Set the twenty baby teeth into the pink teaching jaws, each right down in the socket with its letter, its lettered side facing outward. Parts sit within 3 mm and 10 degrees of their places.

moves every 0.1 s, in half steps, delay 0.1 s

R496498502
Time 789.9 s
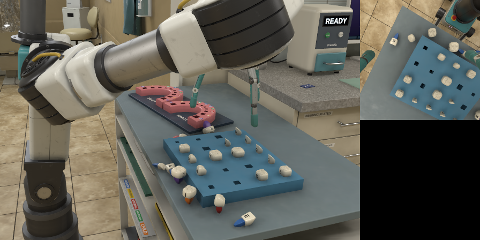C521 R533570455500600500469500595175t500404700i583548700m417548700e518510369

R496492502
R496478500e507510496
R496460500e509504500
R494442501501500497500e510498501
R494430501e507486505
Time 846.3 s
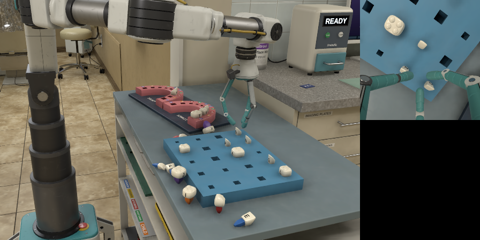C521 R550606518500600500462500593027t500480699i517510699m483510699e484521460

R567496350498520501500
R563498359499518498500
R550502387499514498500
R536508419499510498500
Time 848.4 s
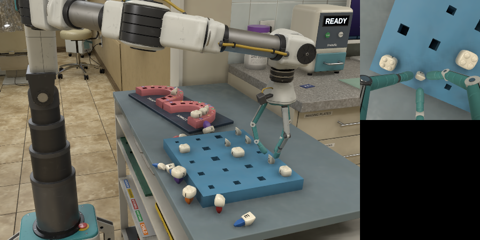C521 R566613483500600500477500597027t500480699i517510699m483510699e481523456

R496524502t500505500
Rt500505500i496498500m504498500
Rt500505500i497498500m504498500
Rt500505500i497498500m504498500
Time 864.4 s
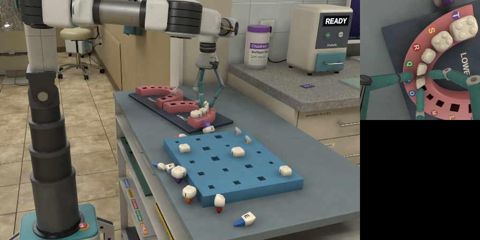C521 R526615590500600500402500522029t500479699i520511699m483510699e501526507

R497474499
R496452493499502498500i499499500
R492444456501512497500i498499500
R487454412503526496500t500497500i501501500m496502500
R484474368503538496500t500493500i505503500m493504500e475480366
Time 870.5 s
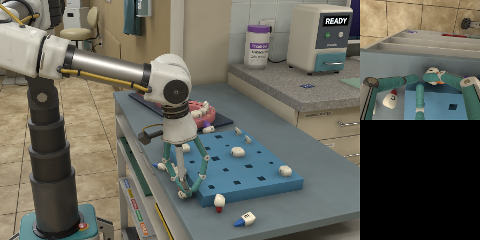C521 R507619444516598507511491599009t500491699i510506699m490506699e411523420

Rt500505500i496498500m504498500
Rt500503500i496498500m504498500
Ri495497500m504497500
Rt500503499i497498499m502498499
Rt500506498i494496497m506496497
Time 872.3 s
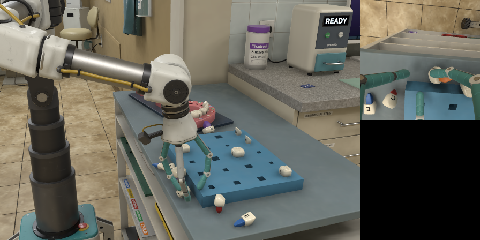C521 R507619444516598507511491599042t500472699i524514699m476514699e411523420

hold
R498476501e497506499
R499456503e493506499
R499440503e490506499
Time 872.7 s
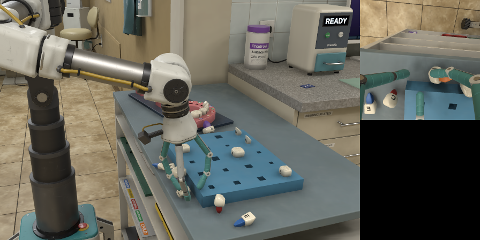C521 R507617444516598507511491599042t500472699i524514699m476514699e411523420

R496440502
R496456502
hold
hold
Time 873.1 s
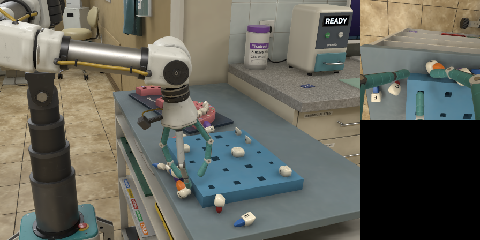C521 R507609444516598507511491599043t500472699i524514699m476514699e409524419

hold
hold
R496486509498502505500t500502500i498499500m502499500
R493478517496504509500t500508500i493496500m507496500
R491476530493508517500t500503500i499499500m501499500
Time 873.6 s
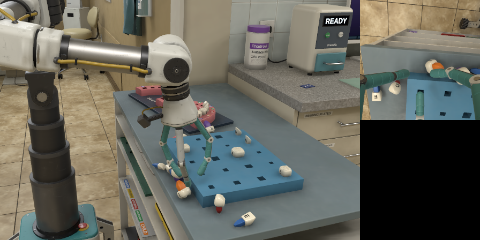C521 R507609444516599507511491599042t500472699i524514699m476514699e409524419

R489484538489510522500t500504499i494497499m506496499
R489490538490510524500t500501500i498499500m501499500
R490494533490508519500t500504500i496498500m504498500
Rt500503501i497498501m503499501
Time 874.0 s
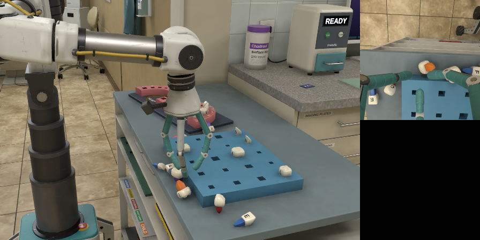C521 R505606448506600502516497599029t500478699i518510699m482510699e417522420

R494496510497502506500t500504500i497498500m504498500
Rt500502499
Rt500507498i491495497m508495497
Rt500501500i498499499m502499499
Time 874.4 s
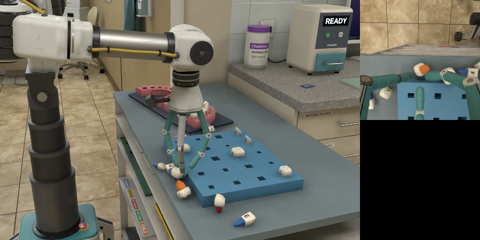C521 R504606450500600499518501598021t500482699i515508699m486509699e421522421

Rt500504499i494496498m506496498
R497504504t500500502i500500502m500500502
R497514504t500502501
R497524504500498500500t500502501i499500502m501500502
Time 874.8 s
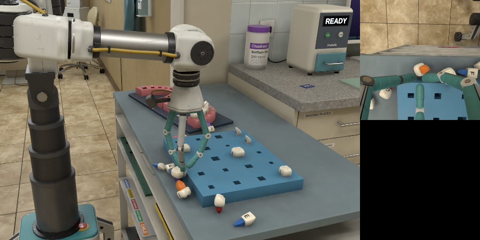C521 R504606451500600499518501598010t500486698i509505698m491505698e421522421

R497528504t500505500i496498500m503498500
R497528504t500505500m504497500
R496528502t500504500i496497500m504497500
R495526503t500505500i496498500m504498500
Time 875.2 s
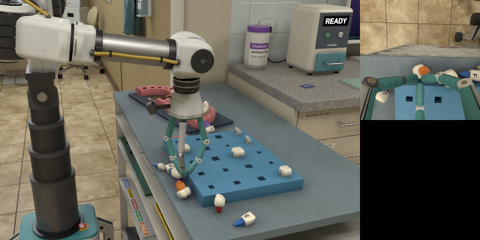C521 R505610451500600500517500598004t500491699i507504699m493504699e422522421

R493522504t500505500i496498500m504498500
R489518508t500505500
R483514514t500504498i494496497m507496497
R479510516t500505498i492495497m508495497
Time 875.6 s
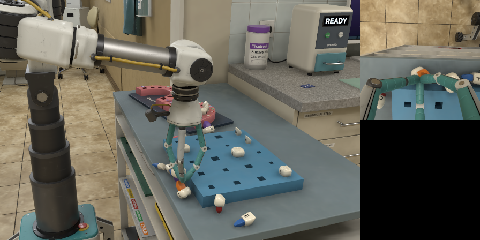C521 R504614451500600500517501599000t500494700i505503700m494503700e422522421

R476508519t500505498
R476508519e488506495
R478510519m508496497
R478510519
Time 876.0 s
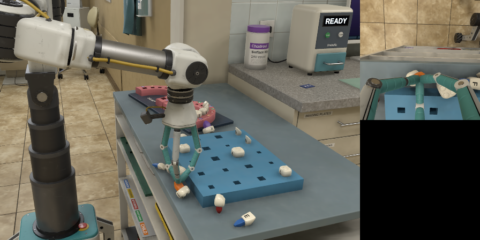C521 R501617454500600499517501599000t500494700i505503700m495502700e421522421

R477512517
R477512517
R479514516
R482516512t500508497i490495496m510495496
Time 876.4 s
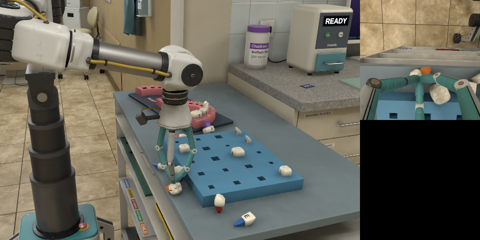C521 R498618457500600499517500598000t500494700i505502700m495502700e419522420

R486516508t500512495i484491493m516492493
Rt500514494i482490491m518490492
Rt500513495
Ri482490492
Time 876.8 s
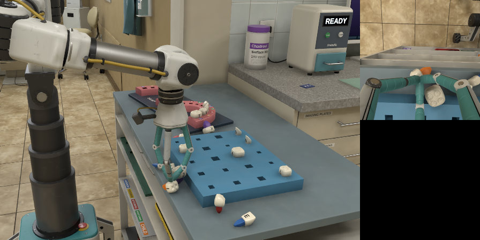C521 R496619458501600499517501598000t500495699i504502700m496502699e419522420

hold
R496510500
R496490500501498502500
R496468500501492502500
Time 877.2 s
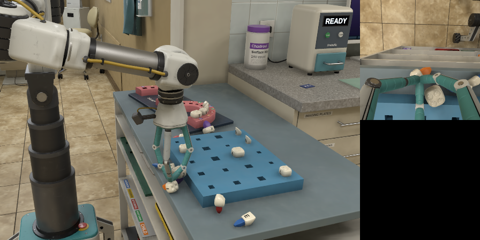C521 R496619458501600499517500599000t500495699i504502700m496502699e419522420

R495454498503466496500
R496450497503438489500i483490492m517491493e458504493
R496464497500414484500t500505497i491495494m510495495
R497480495499402482500t500492500i506503498m495503499
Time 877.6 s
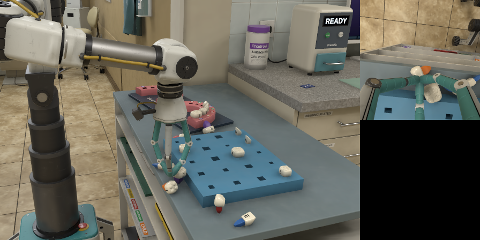C521 R496614458502600501503499600000t500495699i504502700m496502699e416522420

R497492495497398481500t500482501i516509500m485509500
R500496496496396480500t500483501i516510501m484510501e451506497
R497498495492396477500
R497498495491396475500t500497500
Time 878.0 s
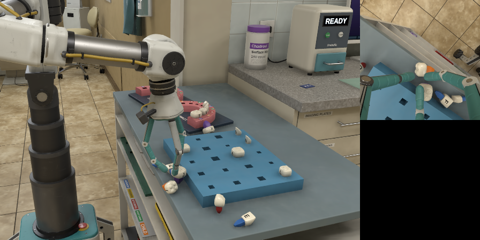C521 R497611457511599503451503587026t500479699i517509699m484509699e408522419

R497496495487396475500
R498498496484398475500e453504501
R498498496481398474500
R498500496481398474500e454508502
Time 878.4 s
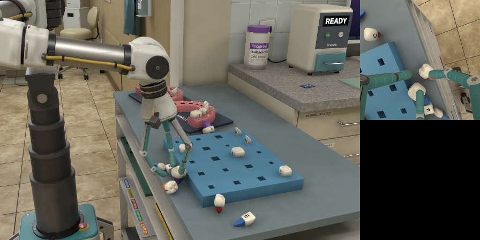C521 R497611456523597507411518541035t500476699i521512700m479512700e399523420

R497500495479400473500
R498500496476400472500e454508504
R500498496472402470500
R500498496470402469500e455508506
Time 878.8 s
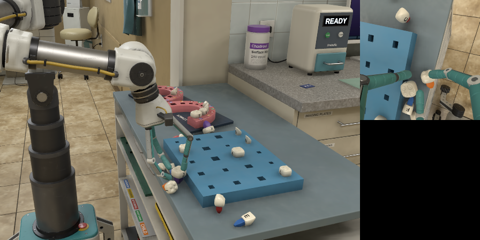C521 R498612455532594510407533486035t500476699i521512700m479512700e391523420

R498498496467402468500
R498498496465404469500e456512508
R498500496464406467500
R499500494461406466500e457516509
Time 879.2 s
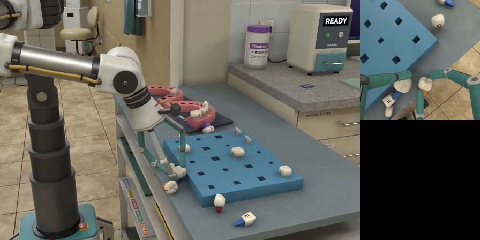C521 R499611455540591513430540441035t500476699i521512700m479512700e386524421

R500500496459408465500
R500500496459412465500e460520510
R498506496464428472500
R499510498472444477500
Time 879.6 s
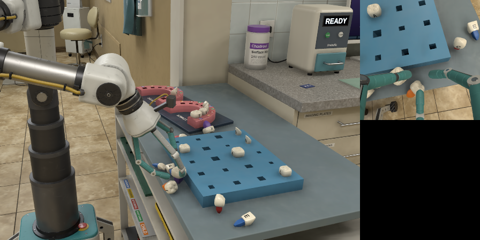C521 R499611454549586516475531408035t500476699i521512700m479512700e380525423

R500508500481466485500
hold
hold
hold
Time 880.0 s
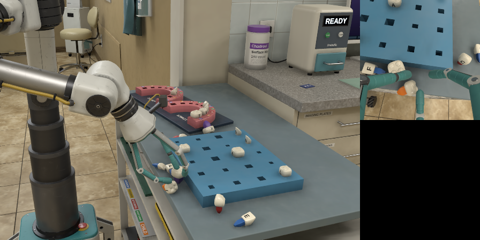C521 R499613453553583517501520402035t500476699i521512700m479512700e377527424

R499498503
hold
R499494503504506507500t500494500i505502500m495503500
R498488505512518518500t500493500i506503500m494504500
R500484509519536535500e556484486
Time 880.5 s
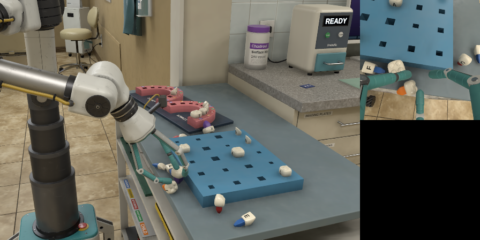C521 R499613453553583517501520402037t500475699i522513700m478513700e377527424

R501486511527556551500e581478481
R502490512529570562500e610474481
R502492512526580570500e620474483
R501494515520584571500e626478489
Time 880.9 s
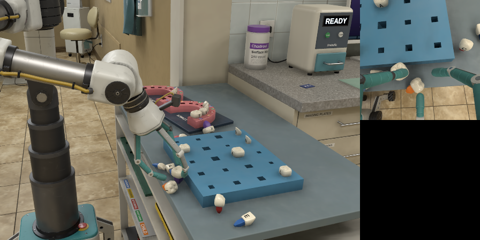C521 R498611454537591518472530409049t500469699i527515700m473516700e387524421

R501496515514586572500e630488496
R501496515508588570500e632492504
R501496515502588572500
R500502513496578564500
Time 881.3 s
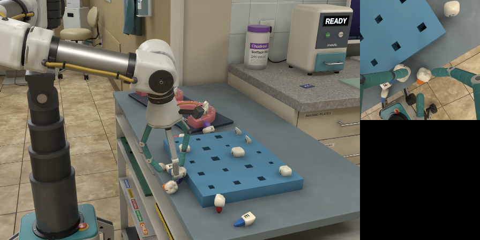C521 R497612456505598518421515441049t500469699i527515700m473516700e412520420

R499514512493562551500
R499520507494542535500
R497514504494524519500
R496506502
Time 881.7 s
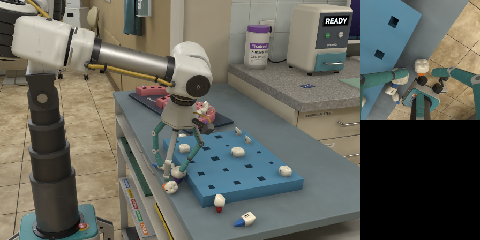C521 R496614458483597519405489471049t500469699i527515700m473516700e425521421

hold
hold
hold
R498518501502502499500
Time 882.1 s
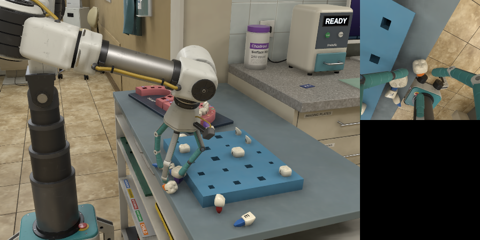C521 R496614458482597518404487474049t500469699i527515700m473516700e425521421

R498540501
R497556499
R498556501
R496540500
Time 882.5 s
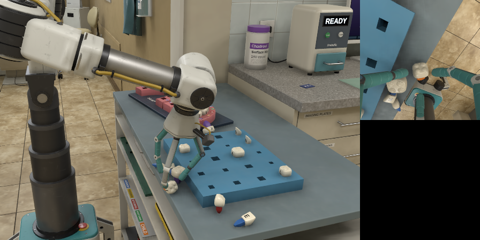C521 R496621458482597519404487474049t500469699i527515700m473516700e427521422

hold
hold
hold
hold
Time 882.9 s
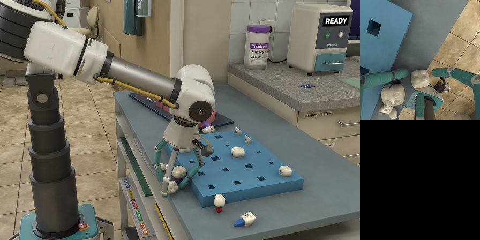C521 R496625458482597519404487474049t500469699i527515700m473516700e428521422

R498498501t500505500i495498500m505497500
hold
Rt500505500i495497500m505497500
Rt500505500i496497500m505497500
Rt500505500i496497500m505497500
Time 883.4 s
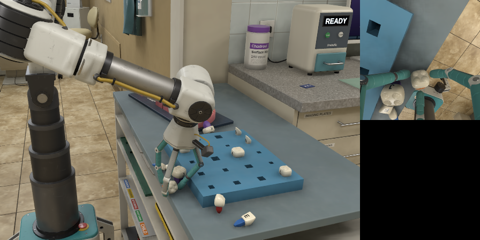C521 R496625457482597519404487474039t500474699i522513700m478513700e428521422

Rt500505500i495497500m505497500
Rt500501500i495497500m501499500
Rt500504499i494496498m506496498
Rt500510497i488493495m513492495
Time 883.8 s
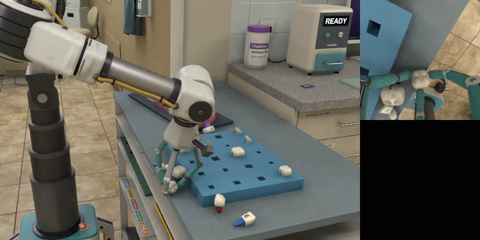C521 R496625458482597519404487474031t500478700i519511700m481511700e428521422

Rt500513496i486492494m516491494
Rt500510497i490493496m512494496
hold
hold
